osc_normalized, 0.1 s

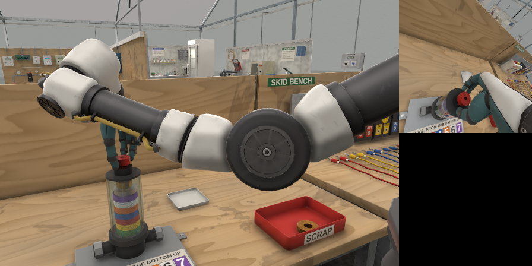R 619 -210 216, 0 1 -100, 25 -97 -1, 42, tips 15 18 124, 24 76 125, 6 75 125, -10 41 60, -22 41 54. Base. Camera 227 232 413, 41 -88 -24, -91 -41 -1

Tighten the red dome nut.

[0.003, 0.000, 0.001, -0.001, -0.008, 0.316, 0.11, 0.000, 0.000, 0.000, 0.000, 0.000, 0.000, 0.006, -0.008, -0.003, 0.000, 0.004, 0.012, 0.007, -0.015, 0.019, 0.000, 0.000, 0.000]
